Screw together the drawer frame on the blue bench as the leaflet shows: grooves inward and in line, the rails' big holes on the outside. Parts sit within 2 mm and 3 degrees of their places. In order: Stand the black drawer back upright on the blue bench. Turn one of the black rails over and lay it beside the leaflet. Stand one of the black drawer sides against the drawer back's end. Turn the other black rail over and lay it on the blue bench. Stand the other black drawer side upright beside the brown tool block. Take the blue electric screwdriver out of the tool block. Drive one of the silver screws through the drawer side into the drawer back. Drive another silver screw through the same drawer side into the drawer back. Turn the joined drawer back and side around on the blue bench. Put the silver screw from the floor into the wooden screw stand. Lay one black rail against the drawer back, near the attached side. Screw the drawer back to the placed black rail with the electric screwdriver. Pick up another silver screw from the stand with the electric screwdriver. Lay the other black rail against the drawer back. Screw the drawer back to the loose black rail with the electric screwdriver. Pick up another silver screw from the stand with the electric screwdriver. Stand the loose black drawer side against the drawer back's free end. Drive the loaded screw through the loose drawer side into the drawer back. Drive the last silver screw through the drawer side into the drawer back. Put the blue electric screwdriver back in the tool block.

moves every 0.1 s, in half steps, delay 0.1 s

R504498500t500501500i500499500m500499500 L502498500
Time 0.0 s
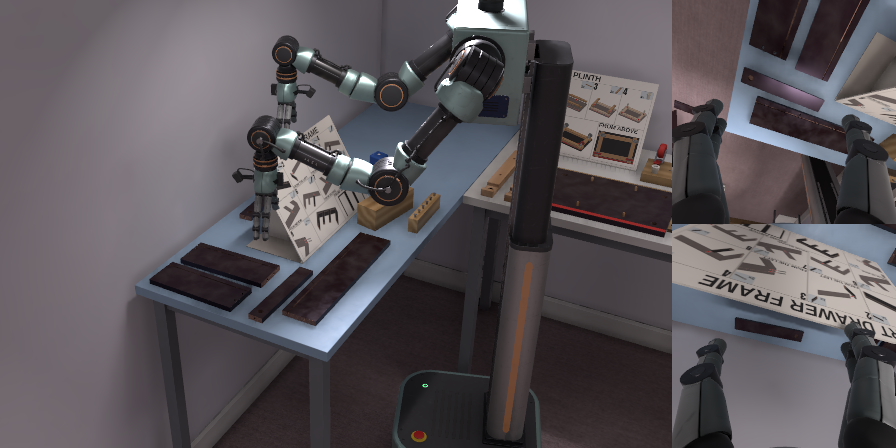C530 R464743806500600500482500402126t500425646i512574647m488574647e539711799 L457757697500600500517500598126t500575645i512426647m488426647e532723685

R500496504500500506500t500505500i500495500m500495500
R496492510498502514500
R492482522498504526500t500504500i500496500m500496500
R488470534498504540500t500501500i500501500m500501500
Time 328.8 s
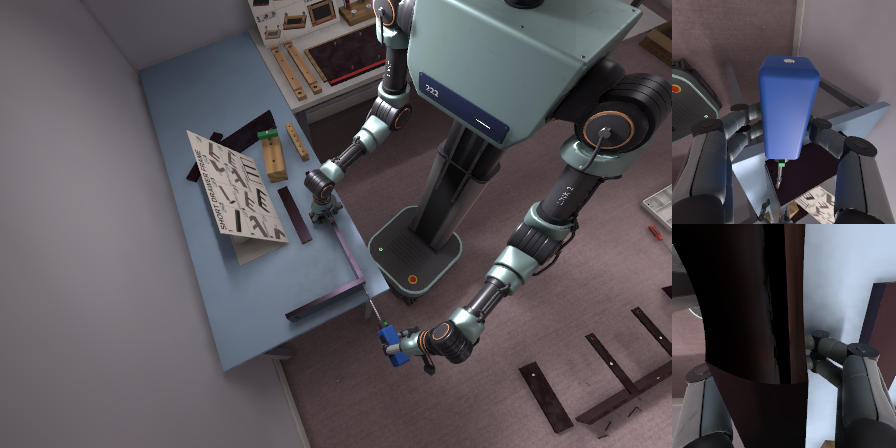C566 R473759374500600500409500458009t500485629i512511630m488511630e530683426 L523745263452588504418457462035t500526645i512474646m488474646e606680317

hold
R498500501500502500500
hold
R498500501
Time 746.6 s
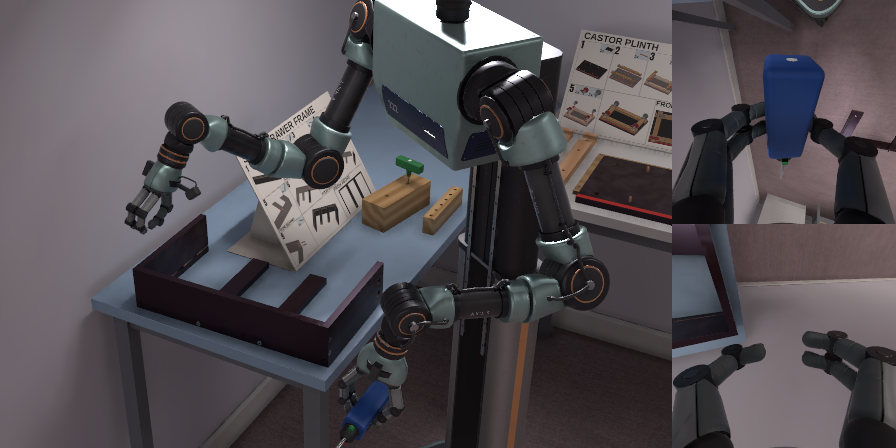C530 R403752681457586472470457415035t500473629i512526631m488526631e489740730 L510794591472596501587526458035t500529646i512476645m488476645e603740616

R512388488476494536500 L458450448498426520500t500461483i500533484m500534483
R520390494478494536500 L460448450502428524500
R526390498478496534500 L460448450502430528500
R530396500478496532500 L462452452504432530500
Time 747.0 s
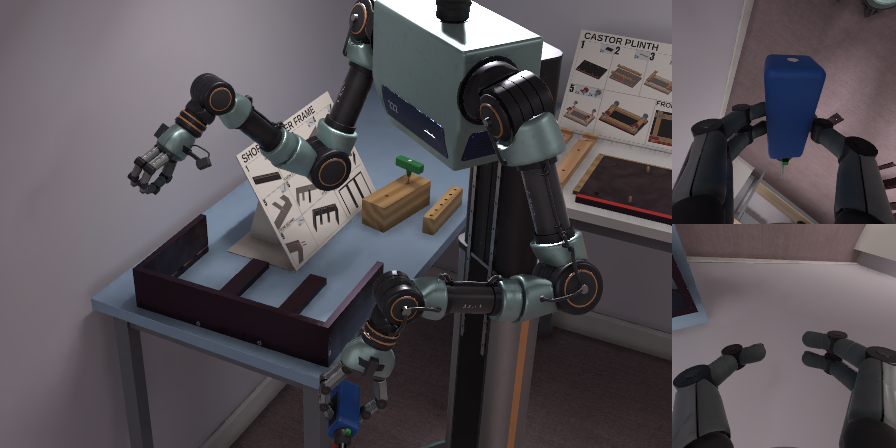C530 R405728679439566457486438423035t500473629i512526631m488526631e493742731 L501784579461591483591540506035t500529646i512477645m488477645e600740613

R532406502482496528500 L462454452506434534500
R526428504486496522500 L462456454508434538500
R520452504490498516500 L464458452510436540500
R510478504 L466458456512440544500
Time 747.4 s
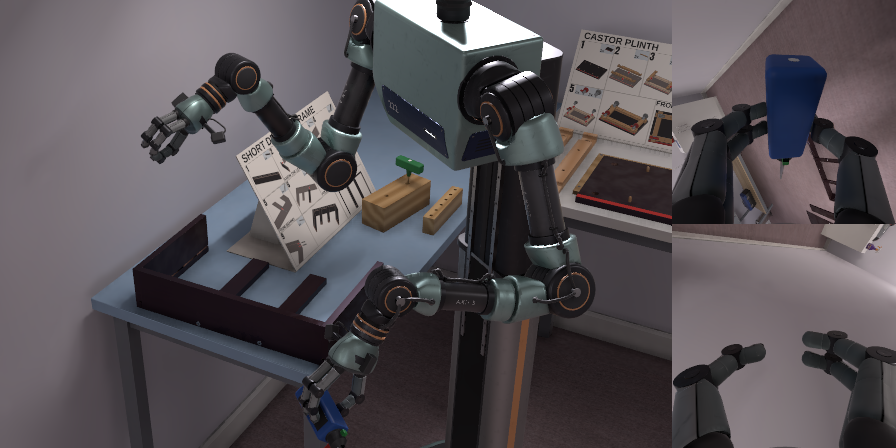C530 R410711678430550449500428430035t500473629i512526631m488526631e496743732 L494776569453582468570557543035t500529646i512477645m488477645e596741612

L464452456512440546500
L466450458514442548500
L466448458516446552500t500459482
L470446462516450556500
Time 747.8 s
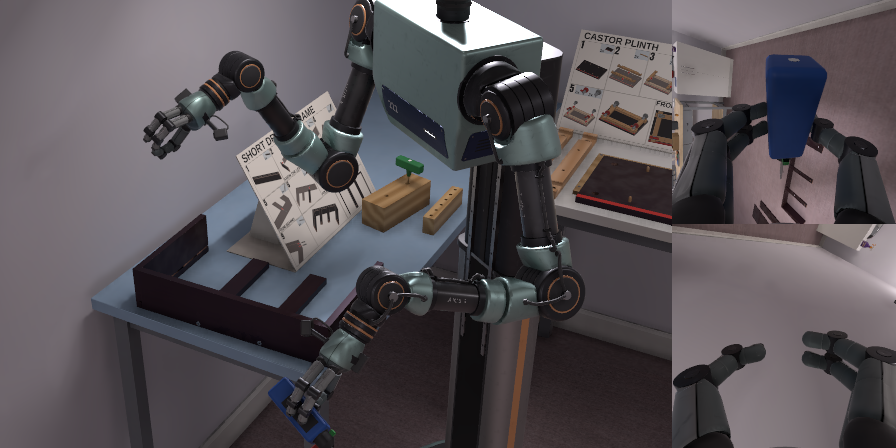C530 R411708678429547448502427432035t500473629i512526631m488526631e496743732 L486767559446570453525567570035t500530646i512477644m488477645e592742612

L470444466518452556500
L470440468520456558500
L470438468520460562500
L472436470520464564500
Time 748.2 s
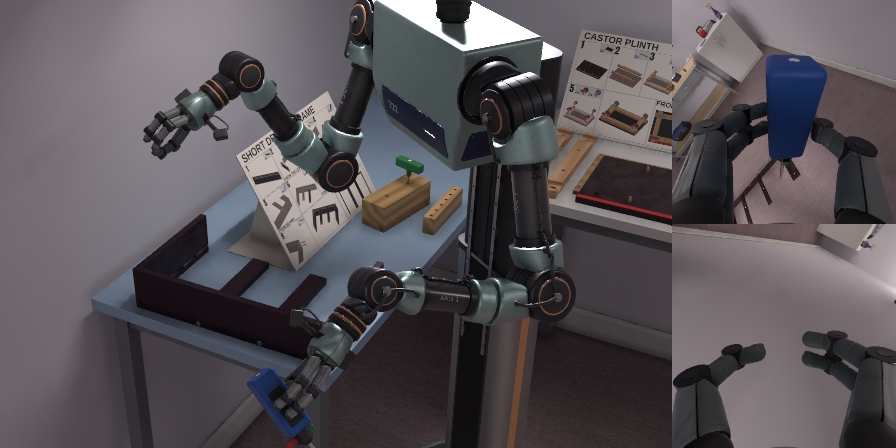C530 R411708678429547448502427432035t500473629i512526631m488526631e496743732 L478754550438551440468554578035t500530646i512477644m488477645e588743611

L474436474522466564500
L476438480522472562500
L478440484522476560500
L484452488518484548500
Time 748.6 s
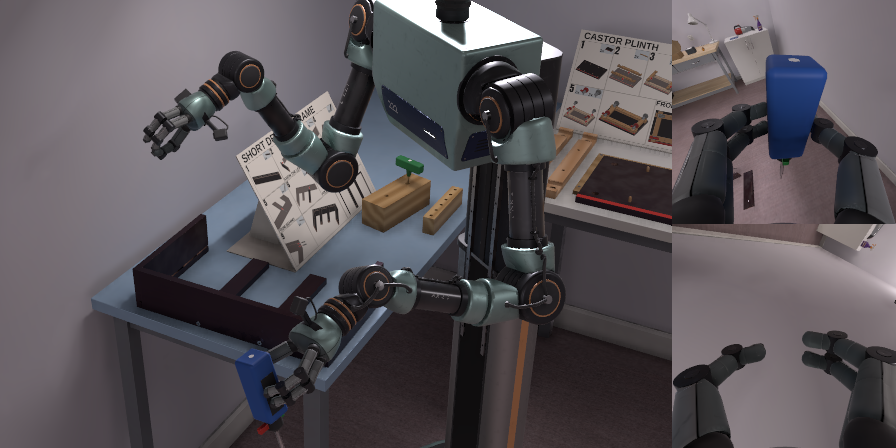C530 R411708678429547448502427432035t500473629i512526631m488526631e496743732 L472741544434532432434519573035t500530646i512477644m488477645e583743611

L490466494512490532500
L496482498506496516500
L500490502
hold
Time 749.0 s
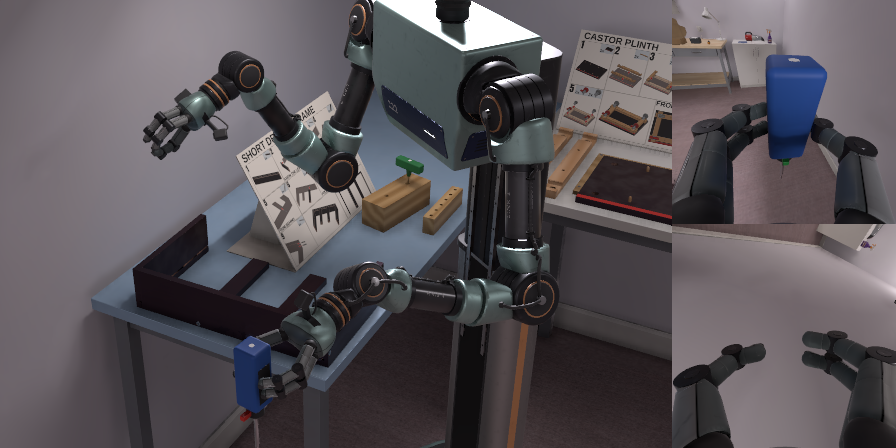C530 R411708678429547448502427432035t500473629i512526631m488526631e497743732 L470735542433524430428499569035t500530646i512477644m488477645e581743611

hold
hold
hold
L502494504
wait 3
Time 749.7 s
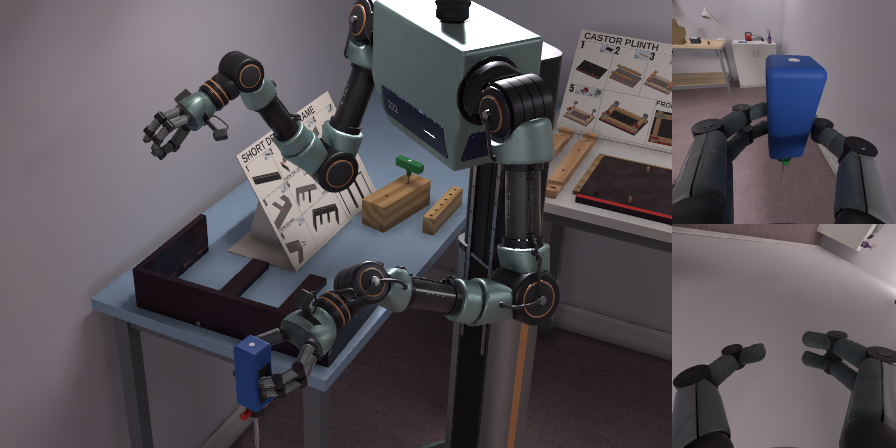C530 R411708678429547448502427432035t500473629i512526631m488526631e497743732 L470735542433524430428499569035t500530646i512477644m488477645e581743611

B499500498
B497499494
B493498488
B489497481
B485496474
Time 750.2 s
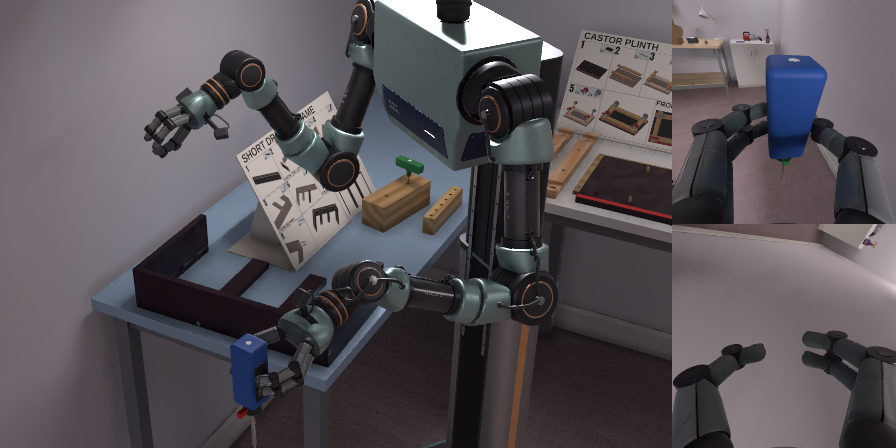C530 R411709681428547449501427432035t500473629i512526631m488526631e498743734 L468735544432524431429499570035t500530646i512477644m488477645e580743611

B482496467
B479495460
B475495454
B472494449
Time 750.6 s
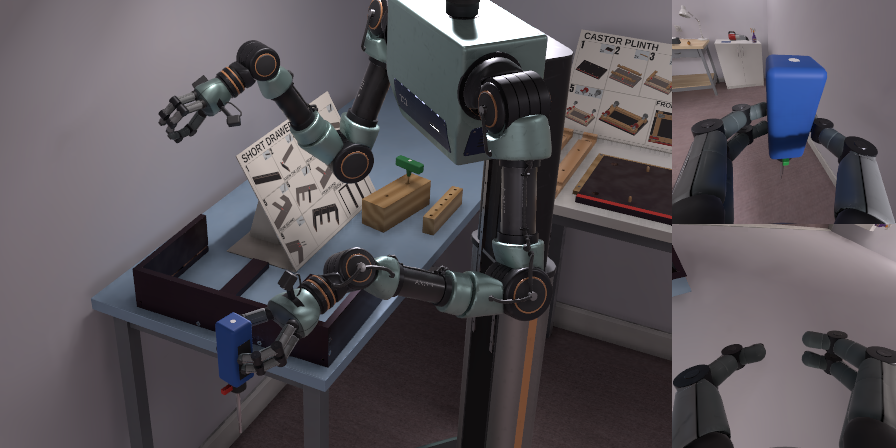C530 R417708700423547456495427432035t500473629i512526631m488526631e507743744 L460735559426524438436499576035t500530646i512477644m488477645e578743615

B469494444
B466493438
B463492433
R506496504 B461492429
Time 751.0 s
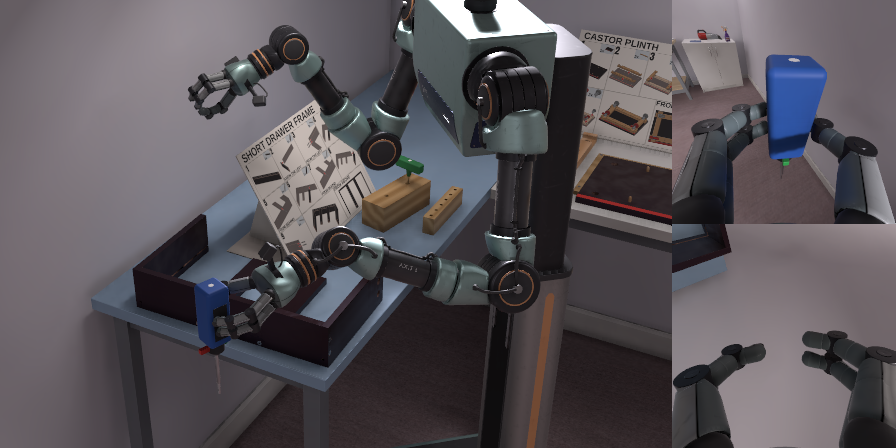C530 R429709731417547469484427434035t500473629i512526631m488526631e526743760 L449735584417524450449499586035t500530646i512477644m488477645e575743621

B459492424
B458492422
B456492419
B453492415
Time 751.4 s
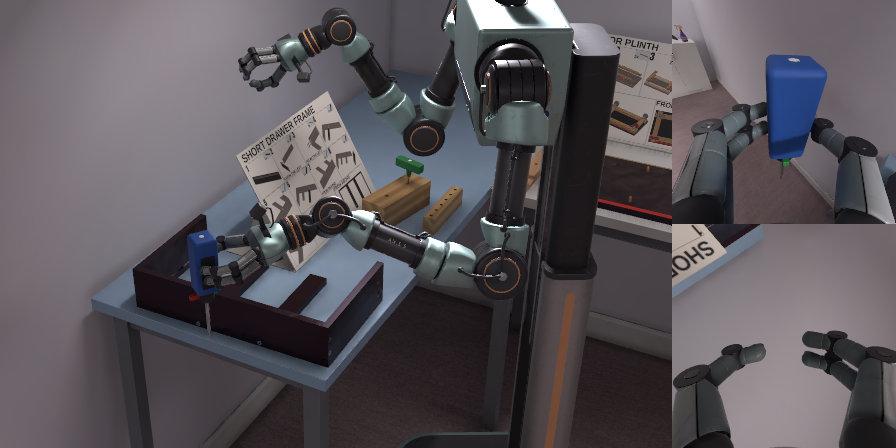C530 R453708769413547487470427439035t500473629i512526631m488526631e553743777 L442735622408524469468499595035t500530646i512477644m488477645e572743631

B452492413
B453491413
B452491412
B452491413
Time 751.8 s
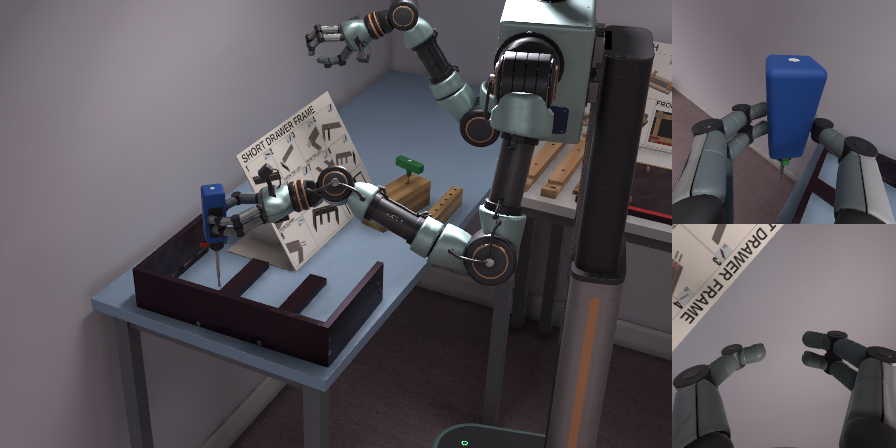C530 R491708806412547509456427448035t500473629i512526631m488526631e590743788 L443735666403524493492499600035t500530646i512477644m488477645e572743642

B452492413
L502496496 B452492412
B453492414
B454491416
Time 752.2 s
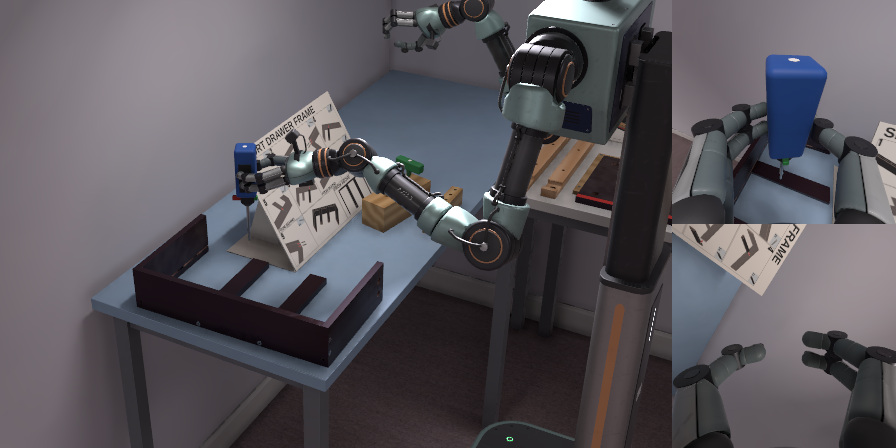C530 R538709832417547531444427461035t500473629i512526631m488526631e629743790 L456735709404524518518500598035t500530646i512477644m488477645e574743653

B454491417
B456492420
B458492422
B461492427
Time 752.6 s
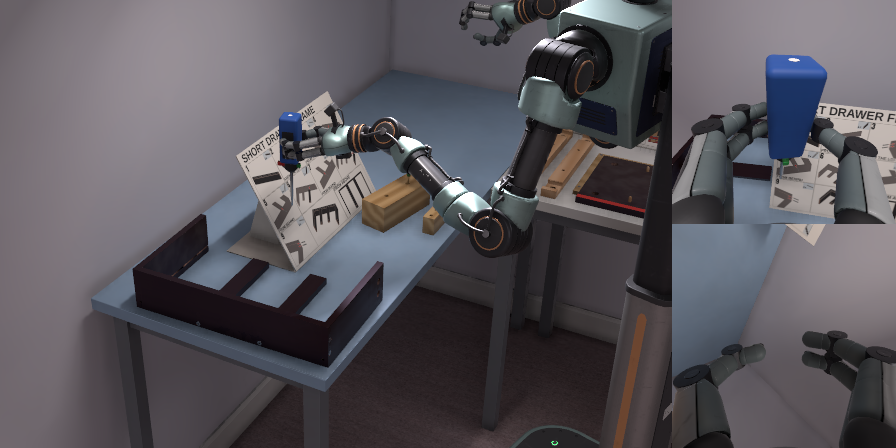C530 R587709846427547550436427476035t500473629i512526631m488526631e666743783 L478735745412524540541499591035t500530646i512477644m488477645e579743663

B462492430
B464493435
B468494441
B470494445
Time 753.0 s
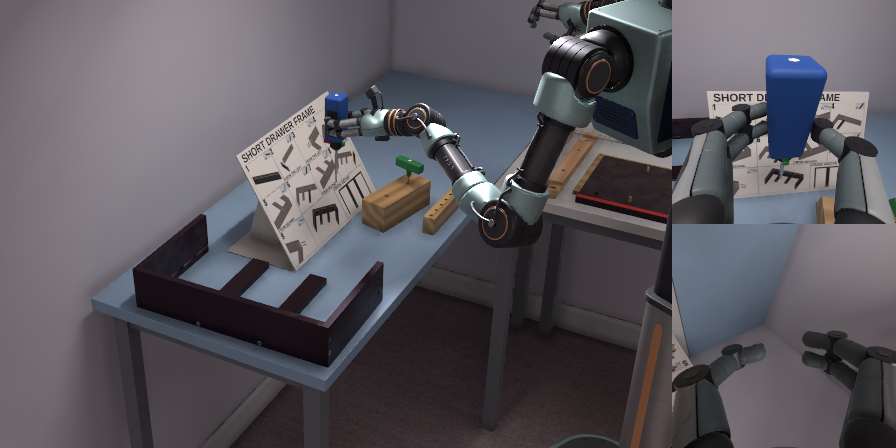C530 R629708847439547564433427489035t500473629i512526631m488526631e694743770 L502735771421524557559499581035t500530646i512477644m488477645e585743670

B474494452
B477495458
B480495462
B484496470
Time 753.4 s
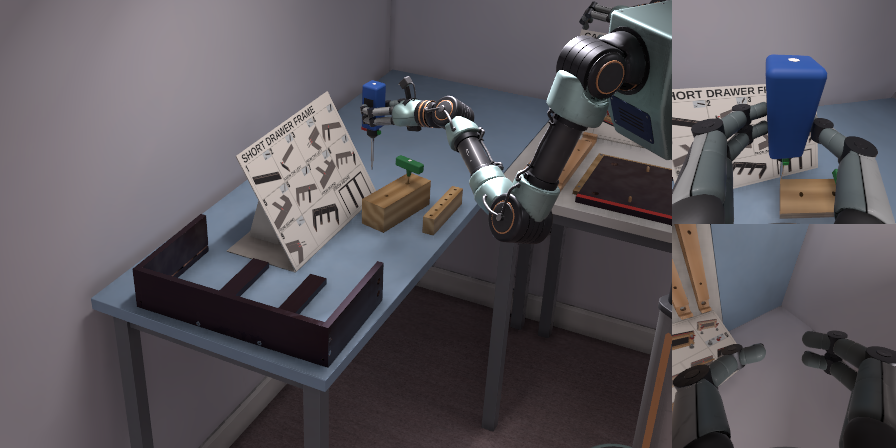C530 R659708843449547572432427499035t500473629i512526631m488526631e712743757 L523735786431524568570499572035t500530646i512477644m488477645e590743674

B487497477
B491498483
B495499490
hold
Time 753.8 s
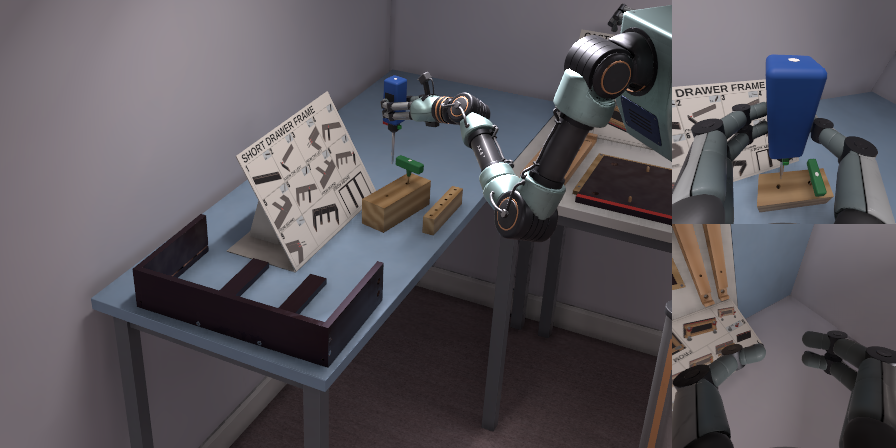C530 R674708839454547575432427504035t500473629i512526631m488526631e720743750 L534735792436524573575499566035t500530646i512477644m488477645e592743676

hold
hold
hold
hold
